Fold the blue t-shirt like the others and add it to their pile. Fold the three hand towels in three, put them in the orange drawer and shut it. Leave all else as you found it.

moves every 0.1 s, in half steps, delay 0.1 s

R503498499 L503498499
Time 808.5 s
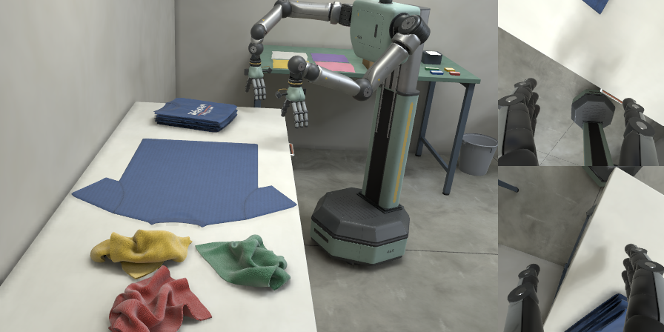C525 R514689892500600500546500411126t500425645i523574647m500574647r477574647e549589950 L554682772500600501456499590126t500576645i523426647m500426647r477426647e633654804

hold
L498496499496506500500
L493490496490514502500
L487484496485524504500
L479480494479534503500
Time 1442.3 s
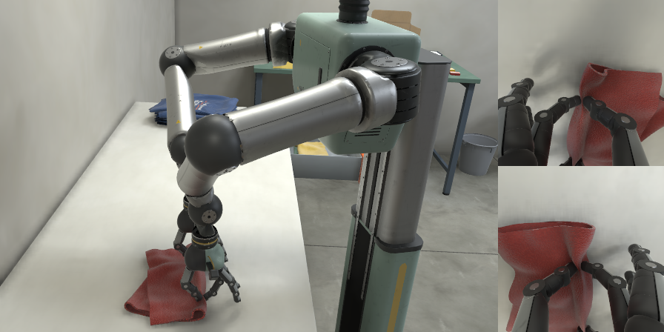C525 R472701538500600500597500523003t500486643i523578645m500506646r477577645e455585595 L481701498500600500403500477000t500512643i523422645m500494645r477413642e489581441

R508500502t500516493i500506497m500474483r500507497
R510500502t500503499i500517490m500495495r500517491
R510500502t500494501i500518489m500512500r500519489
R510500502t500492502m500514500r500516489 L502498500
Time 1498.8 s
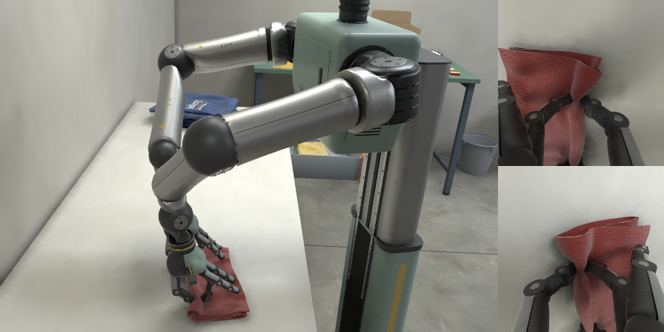C525 R468704538519598503596481519006t500486643i523585643m500510644r477585642e454583591 L475704499518598504404519480007t500506645i523399631m500481646r477400631e487584446

Rr500496502 Lt500474483i500507506m500538479r500507505
Rr500496502 Li500506505
Li500504503r500506505
R503498503500500502500r500497501 L502496499500500502500i500504502m500536481r500507504
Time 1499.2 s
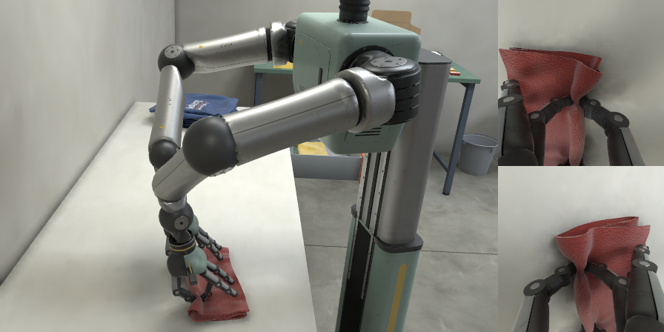C525 R468704538519598503596481519006t500486643i523585642m500510644r477581644e454583591 L476704499518598504404519480004t500505644i523407637m500483644r477406636e488584446

R504492501499500504500 L502490499499500504500i500503502r500507504
R502486500501500506500 L502484499499500506500i500502501r500507504
R502478500500498508500r500499500 L504476499498500508500i500505503r500507504
R500470500498498510500 L502468499498498510500r500507504
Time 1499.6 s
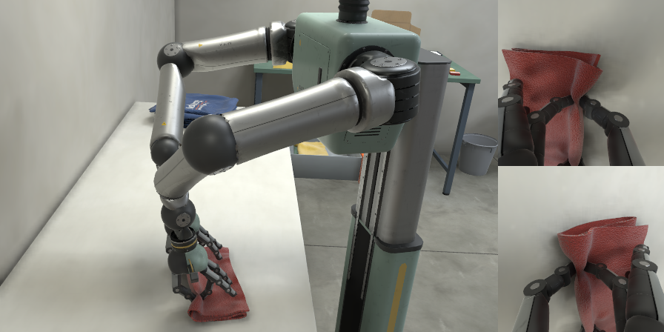C525 R468702538516599503597484520006t500486643i523585642m500509644r477578645e454582591 L476702499516599503403516480004t500505644i523411640m500483645r477413641e488582445

R498464500497500512500 L500464500498498510500r500507504
R496460499497500514500 L500460500497500512500i500503502
R496458499497498514500 L499458498497500514500i500503501r500504501
R495458497497498512500t500523488e496464499 L497458497497498514500i500502501
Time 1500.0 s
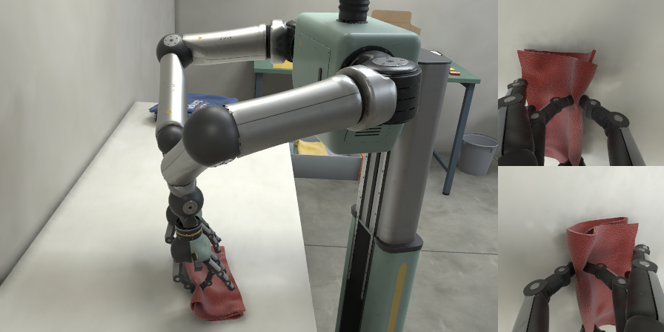C525 R466694538507600501598493521005t500486644i523585642m500509644r477578645e453577594 L475694498507600501402507479004t500505644i523416643m500483644r477421645e488577442

R493460496499500512500e496466499 L495460497497498514500r500501500e499466496
R491460496499500514500 L495460497497500514500i500503501e499464496
R489458495497498514500 L490458498497500514500i500502501e501470496
R488460497497498514500 L489460495497498512500i500502501
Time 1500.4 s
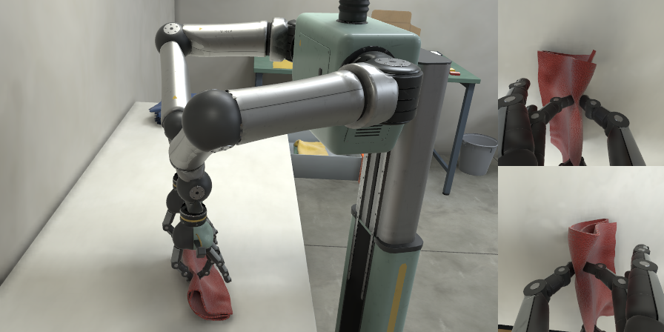C525 R464685537497600500598503522005t500486644i523585642m500509643r477578645e453570595 L473685498497600499402497479004t500505645i523419644m500483644r477422645e489570440

R486462497497500514500 L487460495495498511500i500502501
R485462494497500514500 L485460494495500513500
R483462494497500514500 L484462496497500514500
R483464494497500512500 L482464496497498514500
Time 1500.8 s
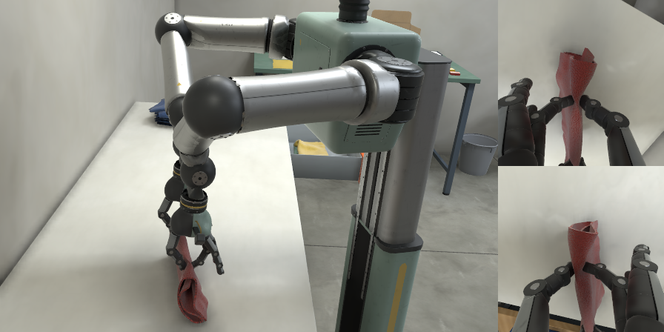C525 R460677536487599497597513522005t500485644i523585642m500508643r477578645e453564596 L469677496488599497403487478004t500505645i523421645m500484644r477422645e489564439

R481464494497498512500m500469481 L483464494497498514500i500501500
R481466494497498512500 L481464494497500514500
R479468493497500512500 L481466494497500512500i500501500
R477468493497502512500 L479468493498500510500
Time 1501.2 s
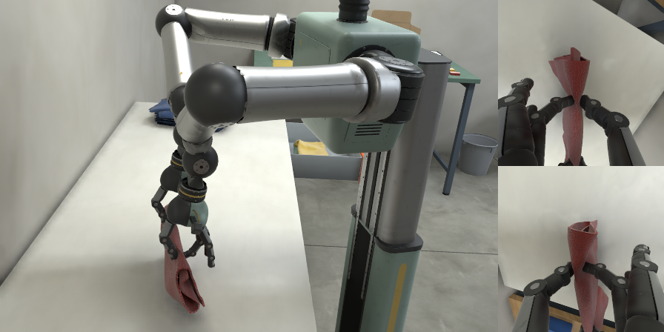C525 R455669534478597494595523522005t500485644i523585642m500508643r477578645e453558596 L464669495477597494405476478004t500505645i523422645m500484644r477422645e490558438

R477468493497500512500 L477470493498500510500
R475470492498500510500 L475470492497500512500
R477474495498500510500 L477472493496500509500
R479478495498500508500t500525487 L481478494496500507500
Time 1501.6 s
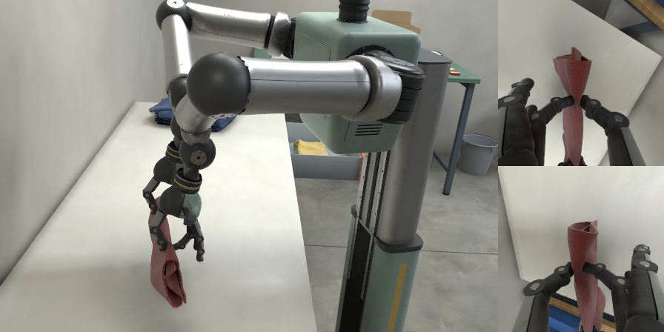C525 R450663533472596493593529522005t500485644i523586642m500508643r477578645e453554597 L459663493471595493407470478004t500505645i523423645m500484644r477422645e491555437

R482482496498500508500 L482482496498500508500m500534482
R486488497e502490492 L486486497
R493490496499500504500 L493490496499500504500
hold
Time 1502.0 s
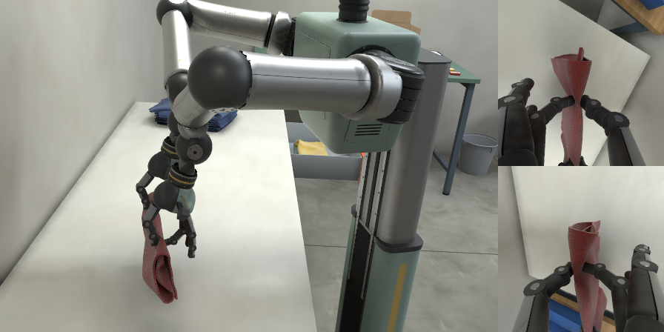C525 R446660532467594492592534521005t500485644i523586642m500507643r477578645e454552597 L455660492467594492408466478004t500506645i523423645m500484644r477422645e491553437

hold
hold
hold
hold
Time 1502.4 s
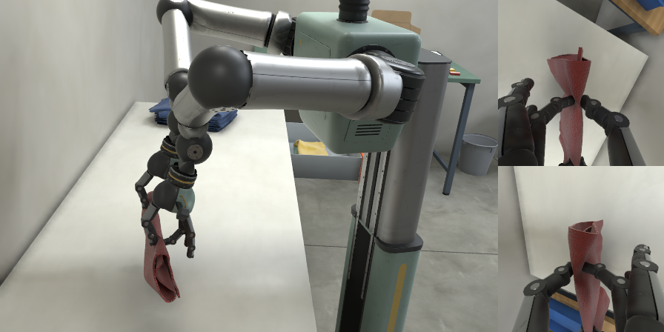C525 R445660531467594492592534521005t500485644i523586642m500507643r477578645e454551596 L455660492467594492409466479004t500506645i523423645m500484644r477422645e491552437

hold
L502498500
hold
hold
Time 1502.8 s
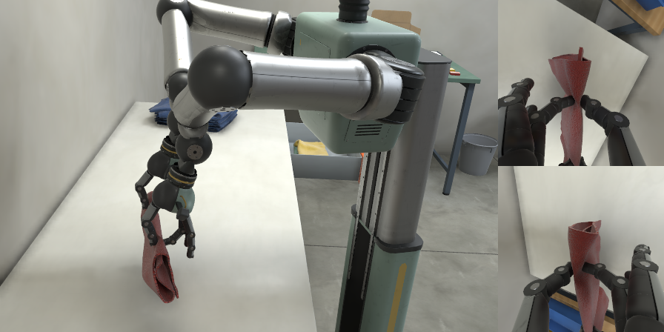C525 R445660531467594492592534521005t500485644i523586642m500507643r477578645e454551596 L455660492467594492409466479004t500506645i523423645m500484644r477422645e491552437

hold
hold
hold
hold
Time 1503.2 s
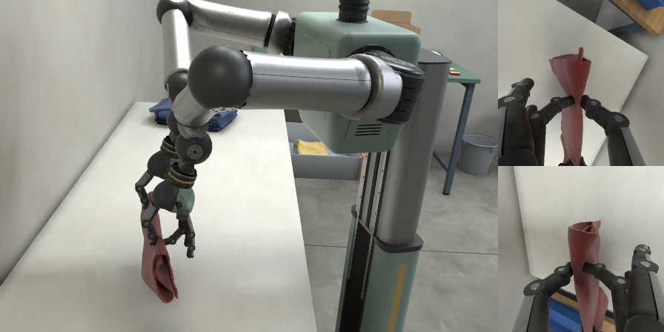C525 R445660531467594492592534521005t500485644i523586642m500507643r477578645e454551596 L455660492467594492409466479004t500506645i523423645m500484644r477422645e491552437

hold
hold
hold
B499499500
B497496499
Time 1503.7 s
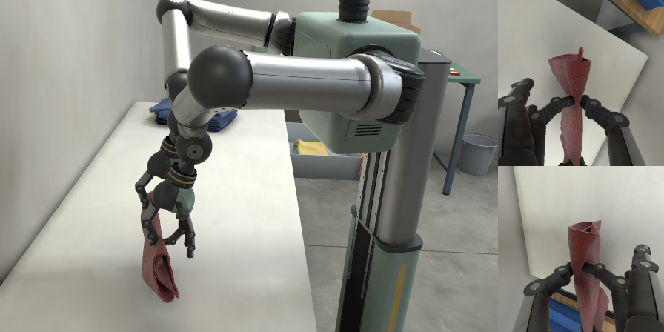C525 R446660531467594492592534521005t500485644i523586642m500507643r477578645e454551596 L455660492467594492409466479004t500506645i523423645m500484644r477422645e491552437

R501498502 B495492499
B493489499
B490485498
B488482497
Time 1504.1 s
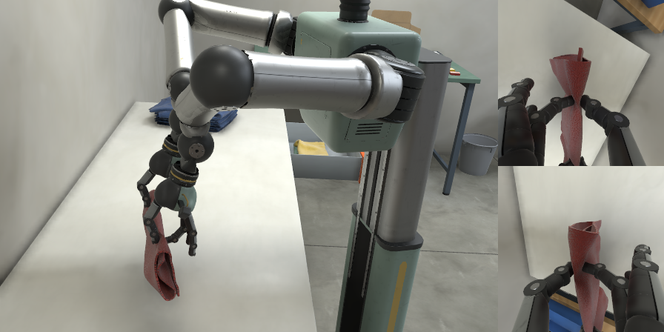C525 R447660536467594492592534521005t500485644i523586642m500507643r477578645e456551602 L456660496467594492409466479004t500506645i523423645m500484644r477422645e493552442

B486479497
B484476496
B481473496
B479470496
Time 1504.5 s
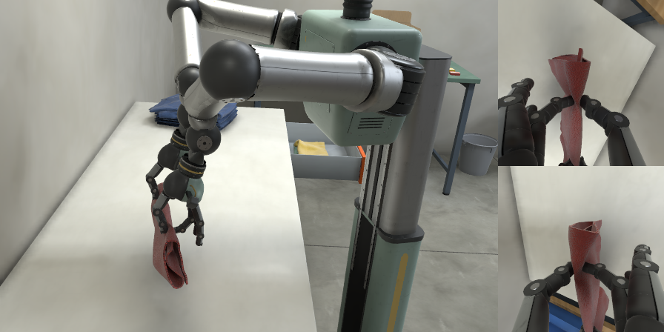C525 R450660546467594492592534520005t500485644i523586642m500507643r477578645e460551611 L459660506466594492408466480004t500506645i523423645m500484644r477422645e495552451

B478468495
R503498503 B476464494
B474461494
B472459494
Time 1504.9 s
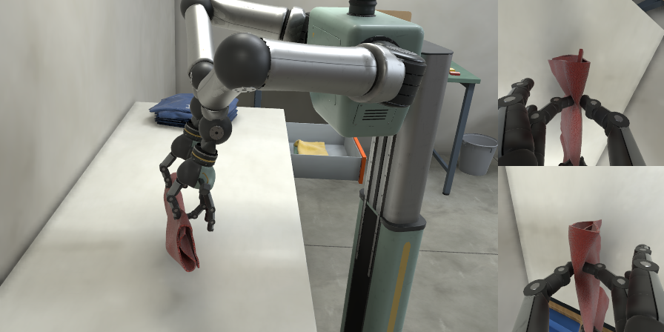C525 R457660563467594493592534519005t500485644i523586642m500507643r477578645e467551628 L465660524466594493408466481004t500506645i523423645m500484644r477422645e500552468

B470457494
B469454493
B468452493
B466450493
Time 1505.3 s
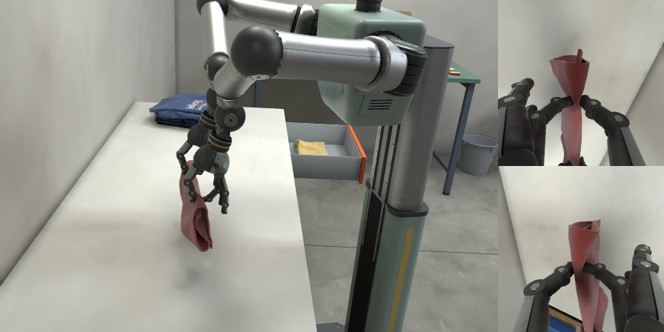C525 R465660587466594493592534517005t500485644i523586642m500507643r477578645e477551652 L473660547466594493408466483004t500506645i523423645m500484644r477422645e507552490

B464448492
B463446492
B462445492
B461443492
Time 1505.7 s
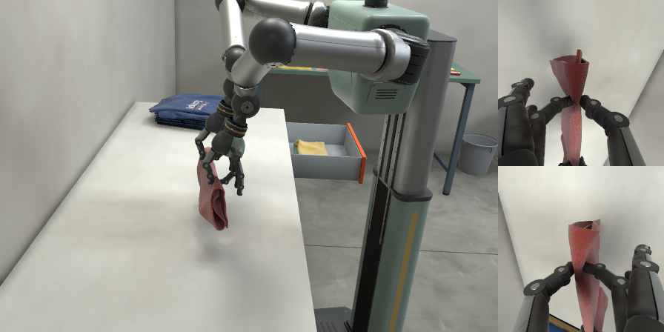C525 R476660615466594494593534515005t500485644i523586642m500507643r477578645e489551679 L483660574466594494407466485004t500506645i523423645m500484644r477422645e515552517

B460441491
B460441491
B459440491
B458438491
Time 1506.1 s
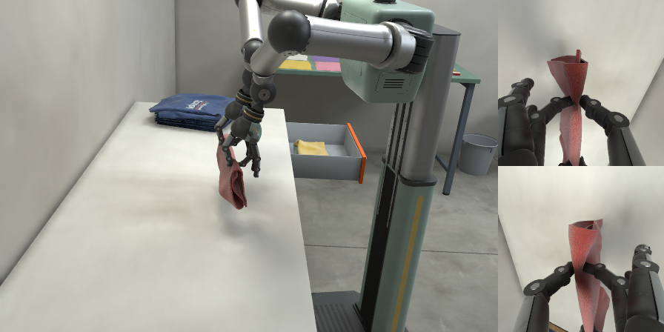C525 R491660650466594495593534512005t500485644i523586642m500507643r477578645e508551718 L497660609466594495407466488003t500505645i523423645m500484644r477422645e529552555

B458439491
B457437490
B457437491
B457437491
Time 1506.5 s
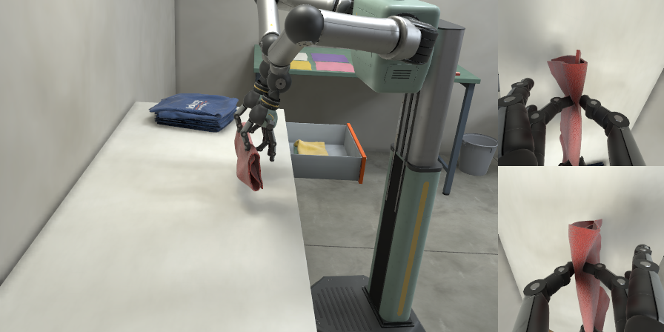C525 R505660678466594496593534510005t500485644i523586642m500507643r477578645e521551742 L509660638466594496407466490003t500505645i523423645m500484644r477422645e538552579

B456436490
B456437490
B458438491
B458438491
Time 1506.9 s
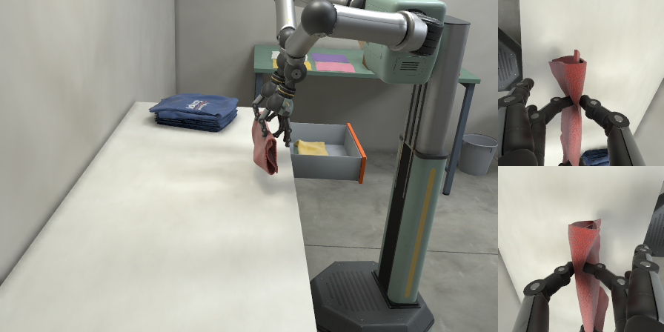C525 R521660711466594497594534507005t500485644i523586642m500507643r477578645e539551774 L524660670466594497406465492003t500505645i523423645m500484644r477422645e552552610

B458439491
B459440491
B460442491
B461443492
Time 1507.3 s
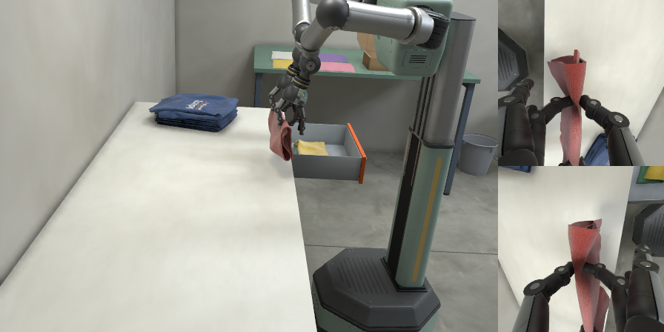C525 R540660746466594498594534505005t500485644i523586642m500507643r477578645e562551812 L542660706466594498406465495003t500505645i523423645m500484644r477422645e569552648

B462444492
B462444492
B463447492
B465449492
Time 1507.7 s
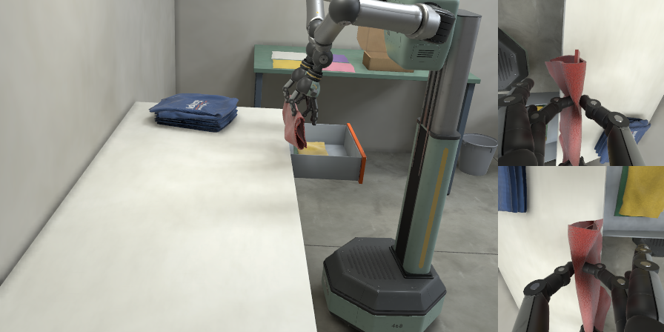C525 R555660774466594499594534502005t500485644i523586642m500507643r477578645e579551839 L556660733466594499406466498003t500505645i523423645m500484644r477422645e582552675

B467451493
B468453493
B469455493
B471457494
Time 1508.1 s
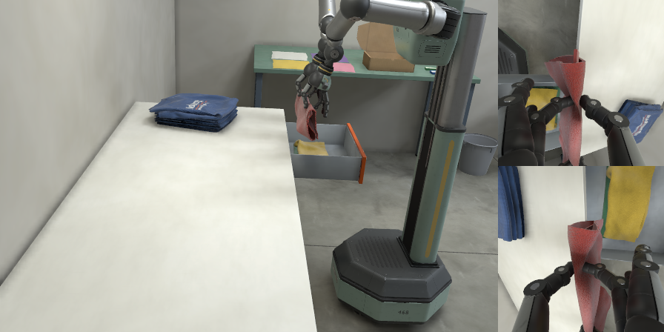C525 R568660795466594499594534500005t500485644i523586642m500507643r477578645e591551857 L569660755465594499406465499003t500505645i523423645m500484644r477422645e591552692

B473460494
B475463494
B477466495
B478468496
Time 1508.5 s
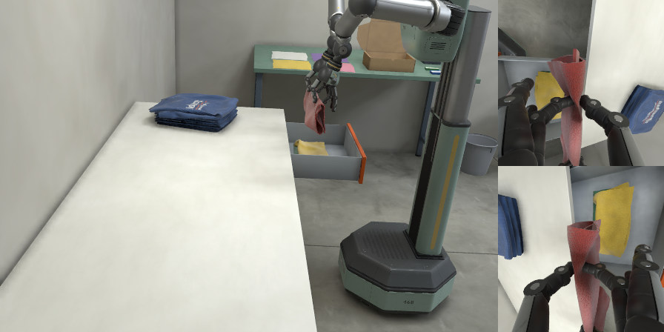C525 R582660817466594500594534498005t500485644i523586642m500507643r477578645e607551880 L582660777465594500406465501003t500505645i523423645m500484644r477422645e604552716

B480471496
B483474496
B485478496
B487481497
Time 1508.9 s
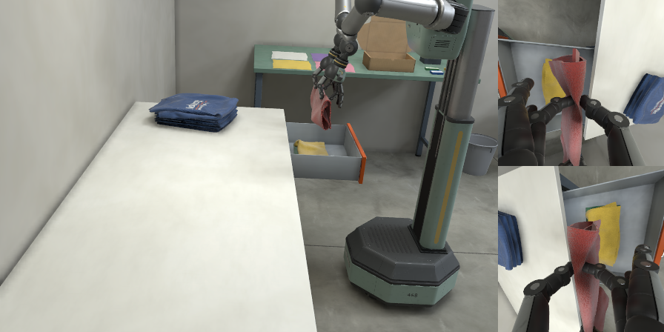C525 R590660829466594500594534497005t500485644i523586642m500507643r477578645e615551890 L589660789465594500406465502003t500505645i523423645m500484644r477422645e610552726

B489484498
B491487499
B493490498
B496493499
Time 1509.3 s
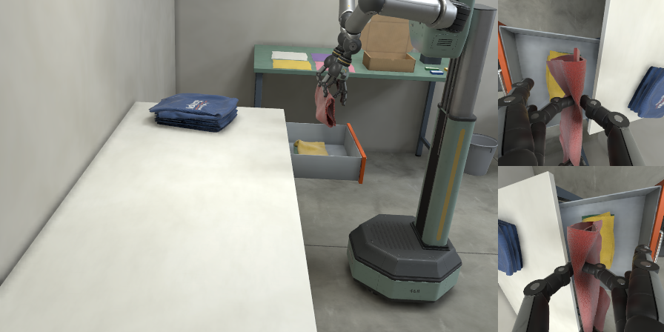C525 R595660837466594501594534497005t500485644i523586642m500507643r477578645e620551898 L594660797465594501406465503003t500505645i523423645m500484644r477422645e614552734

hold
hold
hold
hold
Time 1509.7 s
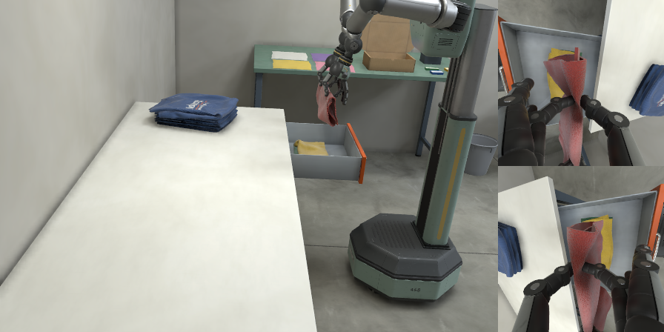C525 R596660839466594501594534497005t500485644i523586642m500507643r477578645e622551900 L595660799465594501406465503003t500505645i523423645m500484644r477422645e615552736

hold
hold
hold
hold
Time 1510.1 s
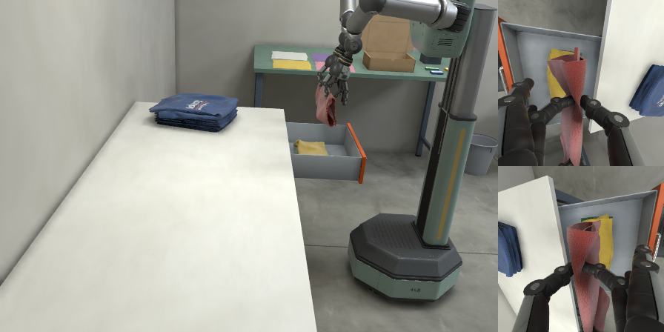C525 R596660839466594501594534497005t500485644i523586642m500507643r477578645e621551899 L595660798465594501406465503003t500505645i523423645m500484644r477422645e615552736

hold
hold
hold
hold
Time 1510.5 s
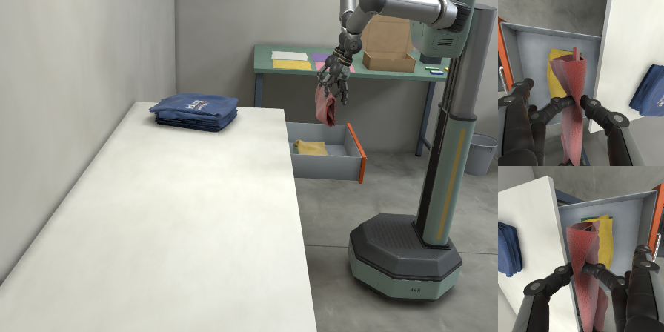C525 R596660839466594501594534497005t500485644i523586642m500507643r477578645e621551899 L595660798465594501406465503003t500505645i523423645m500484644r477422645e615552736

hold
hold
hold
hold
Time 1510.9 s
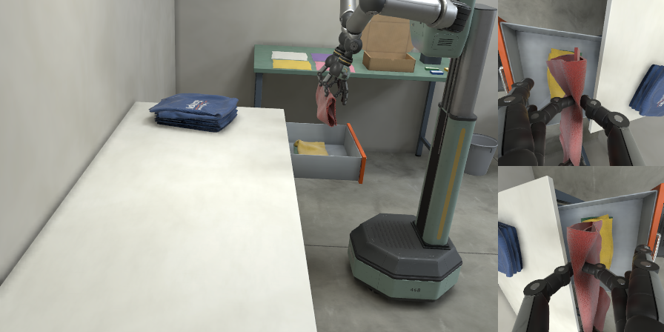C525 R596660839466594501594534497005t500485644i523586642m500507643r477578645e621551899 L595660798465594501406465503003t500505645i523423645m500484644r477422645e615552736

hold
hold
hold
hold
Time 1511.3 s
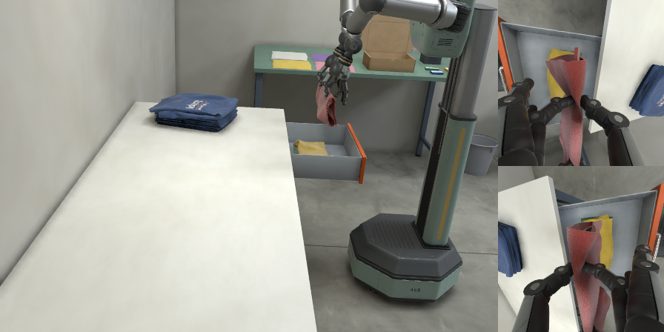C525 R596660839466594501594534497005t500485644i523586642m500507643r477578645e621551900 L595660798465594501406465503003t500505645i523423645m500484644r477422645e615552736

hold
hold
R504502500 L504502500
R504506500 L504506500
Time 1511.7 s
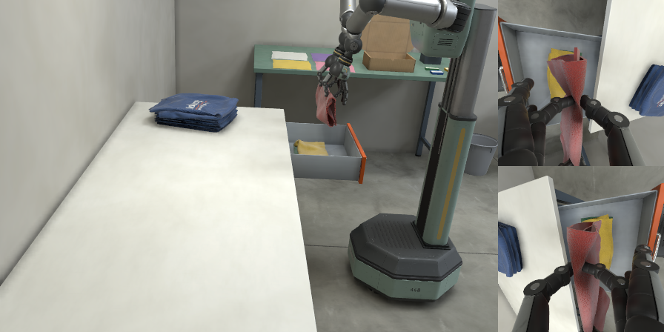C525 R596660839466594501594534497005t500485644i523586642m500507643r477578645e621551900 L595660798465594501406465503003t500505645i523423645m500484644r477422645e615552736

R504510500 L504510498
R504514498 L504514498
R506518498 L506518498
R506522500500500500500 L506520498500500498500
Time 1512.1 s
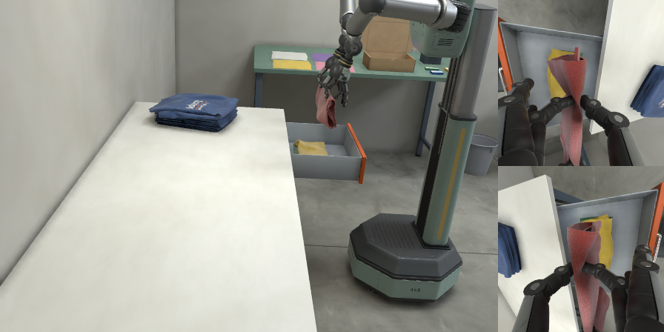C525 R597662839466594501594534497005t500485644i523586642m500507643r477578645e621553899 L595662798465594501406465503003t500505645i523423645m500484644r477422645e615554736

R506524500500500498500 L506524498
R506526498 L506528498
R506532498 L506532498500500500500
R506534498500500500500 L508534498
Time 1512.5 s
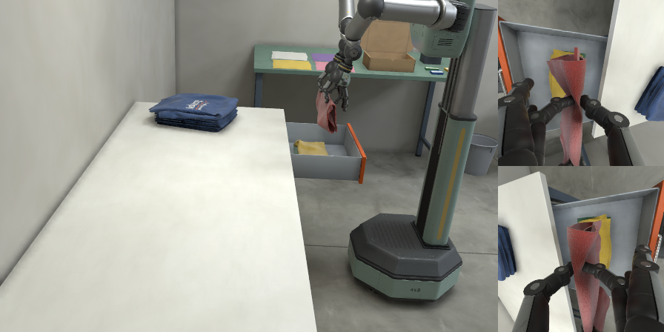C525 R597668838467594501594533497005t500485644i523586642m500507643r477578645e620557898 L596668798466594501406466503003t500505645i523423645m500484644r477422645e615558736

R508536498 L506536498500500498500
R508536498500498498500 L506536498
R506538500 L508536498
R504536500 L506536498500498500500e496524506
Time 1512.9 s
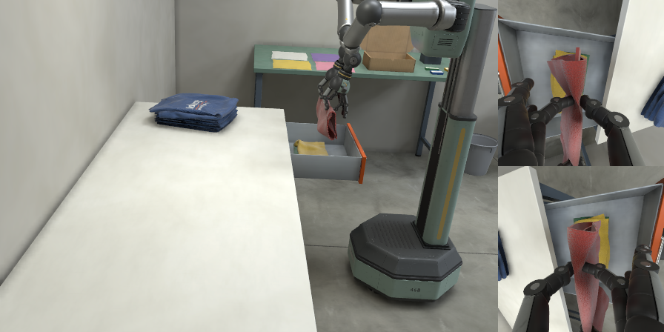C525 R598677838468595501595532498005t500485644i523586642m500507643r477578645e619565896 L597677797468595501405468503003t500505645i523423645m500484644r477422645e614565737

R506536500e498524490 L504536498e496520506
R506536500500500498500e498522490 L504538498500500498500
R504536500e500526494 L504538498
R504538500500500498500 L504538498500500498500
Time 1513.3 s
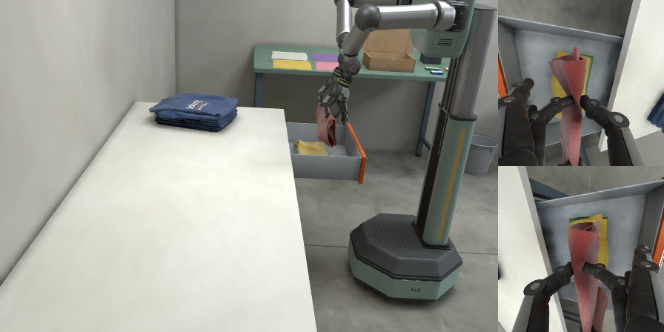C525 R599684838469595501595531498005t500485644i523586642m500507643r477578645e619568895 L598684797468595500405468502003t500505645i523423645m500484644r477422645e614569738

R502536500500500498500e504538502 L504536500500500496500
R504538502500500496500e506544512 L504538500500500496500
R502536502500500494500e506538506 L502536500502500496500
R502538502 L502536500500500494500e506538494
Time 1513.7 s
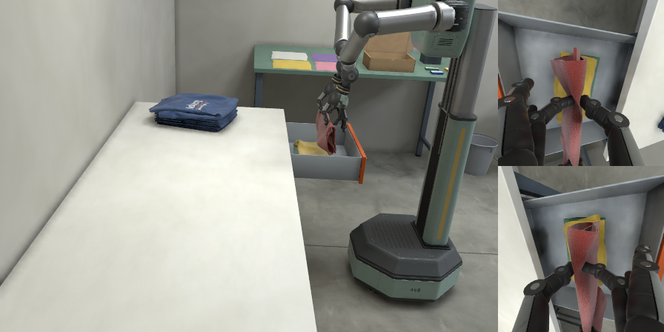C525 R599694838472596501596528498005t500485644i523586642m500508643r477578645e620578895 L598694797471596500404471502003t500505645i523423645m500484644r477422645e614576739

R502536500500500496500 L500536498500500494500e510546490
R502538500500500494500 L502538498
R502536500 L502536498500500496500
R502536502500502496500 L502536500500502494500
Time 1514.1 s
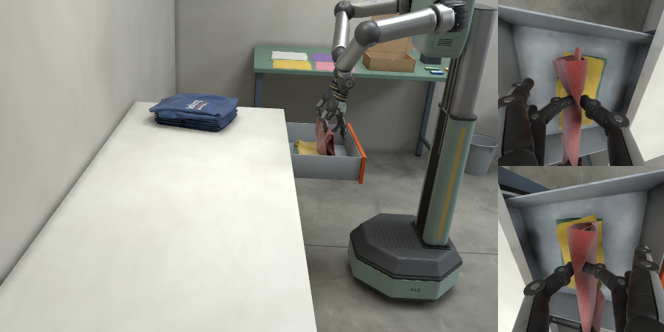C525 R599702837476597501597524498005t500485644i523586642m500508643r477578645e621584893 L598702797475597500403475502004t500505645i523423645m500484644r477422645e616584739

R498534502500502492500m500469481 L498534500500502492500
R492532500500500490500 L494534500500500490500
R486532501500500490500e506528488 L486532499500500490500
R482532503500500490500e510536494 L480530499502500490500
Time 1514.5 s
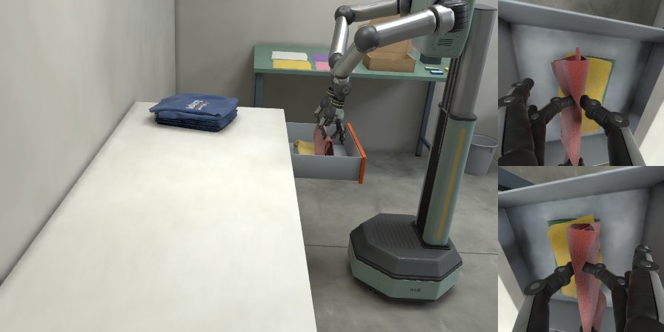C525 R598710837481598501598519498005t500485644i523586642m500508643r477578645e621589891 L597711797482598500402482502004t500505645i523423645m500484644r477422645e616589742

R478530503500500490500e510536490 L476528501502500490500
R476526503500500490500e505526480 L476526501500500490500
R474524501500500492500m500468480e503518474 L474524499500500492500
R472522501500502494500e501516468 L470522499500500494500e507526524
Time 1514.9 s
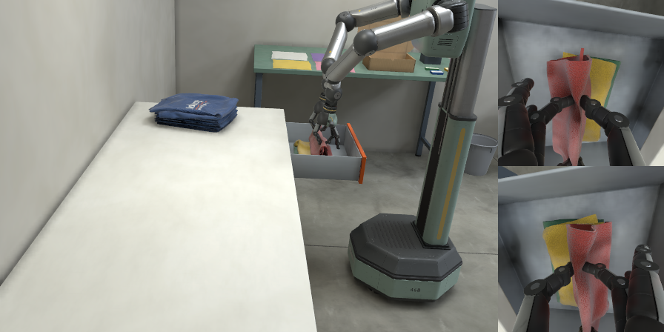C525 R594716838488599500599512498005t500486644i523586642m500508644r477578645e623594889 L592716797489599500401489502004t500505645i523423645m500484644r477422645e617592745

R470522501500502494500 L472524499500500494500m500535481e511534522
R472520501500500492500 L474522499500500494500e509532530
R476520501500500494500 L476520499500500494500
R478518503500500496500 L478518501500500494500
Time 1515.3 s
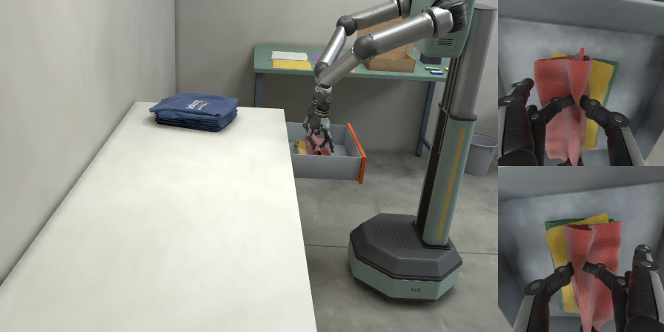C525 R587722838494600500600506498005t500486644i523586642m500508644r477578645e623598882 L586722797494600500400494502004t500505644i523423645m500484644r477422645e618598750

R482516503500500496500 L480516499500500496500
R484512503500500496500 L482514499500500496500
R488512502500502496500 L486512499
R490510500 L490508498498500498500
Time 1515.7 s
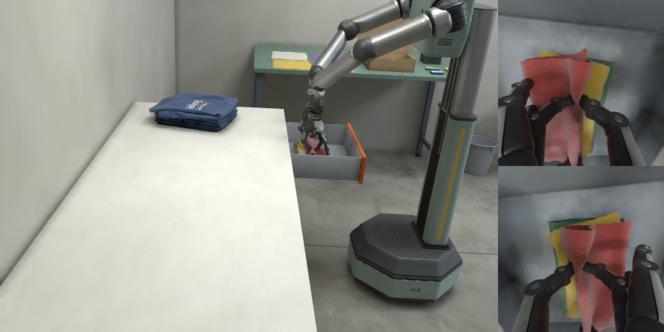C525 R582726838498600500600502498005t500486644i523586642m500509644r477578645e625603873 L581726798499600500400499502004t500505644i523423645m500484644r477422645e620602758

R490504500500500498500 L492506498498500498500
R494502502 L494504500500500498500
R498500502
hold
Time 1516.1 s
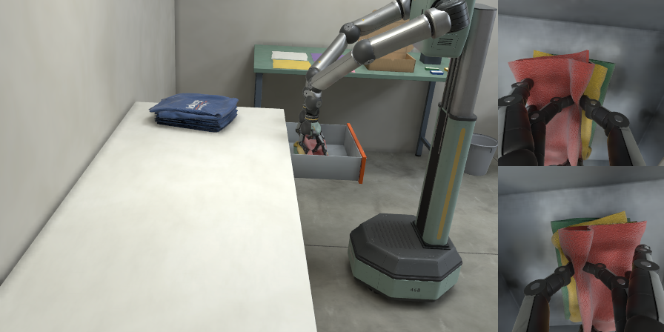C525 R580728838500600500600500498005t500486644i523586642m500509644r477578645e626604870 L579728798500600500400500502004t500505644i523423645m500483644r477422645e621604762

hold
hold
R506492502 L504492498
R508484502 L508484498
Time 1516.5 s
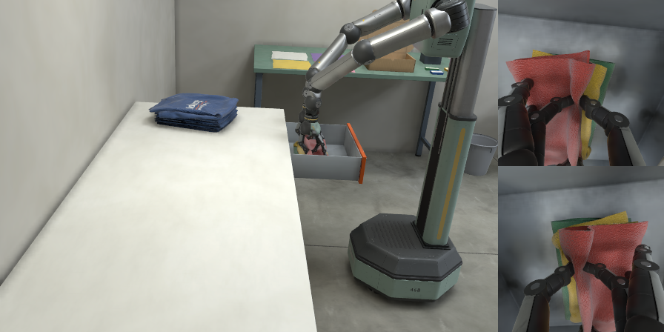C525 R580727838500600500600500498005t500486644i523586642m500509644r477578645e626604870 L579728798500600500400500502004t500505644i523423645m500483644r477422645e621604762

R512476502 L512476498
R516470501 L516470497
R518464501 L520464497
R522462503 L524462497
